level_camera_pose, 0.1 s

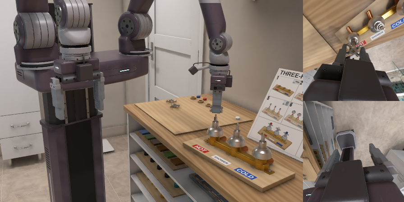R -175 231 707, 0 100 0, -77 0 -64, 94. L 226 332 1022, -1 100 1, -22 1 -97, 42. Base. Camera 491, 0 29 96, 100 1 0
R456558427500600500423500436094 L556583505499600501478501403042 B500500500

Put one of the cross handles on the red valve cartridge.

L556584506499600501477501403032
